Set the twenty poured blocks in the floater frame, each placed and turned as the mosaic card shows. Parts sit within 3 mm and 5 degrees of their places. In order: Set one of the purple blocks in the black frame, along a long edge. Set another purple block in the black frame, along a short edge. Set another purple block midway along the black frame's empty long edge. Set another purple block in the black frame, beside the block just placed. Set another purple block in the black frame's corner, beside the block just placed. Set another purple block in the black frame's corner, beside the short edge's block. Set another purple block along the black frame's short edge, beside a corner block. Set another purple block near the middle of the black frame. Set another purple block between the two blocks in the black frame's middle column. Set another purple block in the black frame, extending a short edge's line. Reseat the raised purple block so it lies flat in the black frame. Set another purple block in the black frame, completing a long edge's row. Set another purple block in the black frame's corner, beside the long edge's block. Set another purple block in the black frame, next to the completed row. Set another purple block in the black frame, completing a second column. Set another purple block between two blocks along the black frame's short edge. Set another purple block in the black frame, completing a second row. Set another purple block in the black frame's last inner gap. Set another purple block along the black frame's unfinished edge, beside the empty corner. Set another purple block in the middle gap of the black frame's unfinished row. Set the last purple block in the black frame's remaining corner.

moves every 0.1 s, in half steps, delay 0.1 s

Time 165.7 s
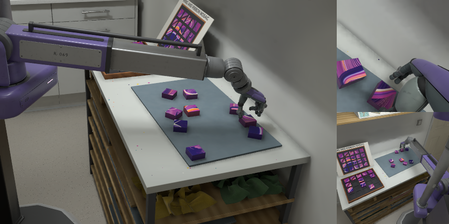C530 R585694588500600500594500535061t515509622i524585623m507585623r491532578l482532570e535640573

R497496499
hold
R497496499
hold
R497508499502502499500t500504500i500499500m500496500
R497530499t500505500i500498500m500495500
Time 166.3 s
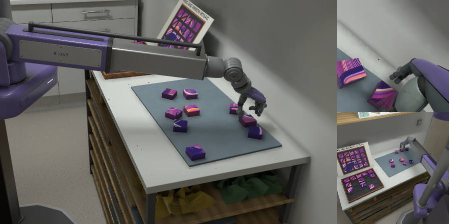C530 R585694588500600500594500535060t515510622i524585623m507584623r491532578l482532570e535641573

R496536497t500505500m500495500
Ri500498500m500495500
Ri500498500m500494500
Rt500502500m500494500
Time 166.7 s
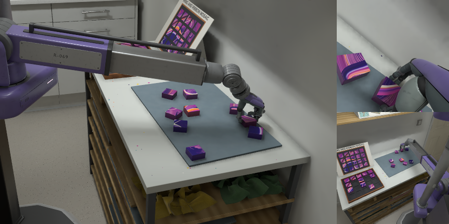C530 R585699588500600501594500534051t515514622i524583623m507578623r491532578l482532570e535645573

R497498499t500498500m500499500
Ri500499500
hold
Ri500499500
hold
Ri500499500
hold
Rt501507499i500501500m500496499r500499499
Rt501516497i499497500m499491498r501499496l501499498
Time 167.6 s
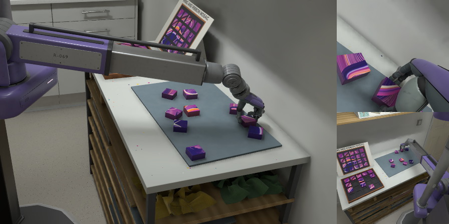C530 R585699588500600501594500534051t515513622i524581623m507577623r491532578l482532570e535645573

Rt502524495i499492500m499487497l502499496
Rt501522495m499486496r500499496
Ri500493499m500485495r500499496l502500496
Rr500499496l501499496
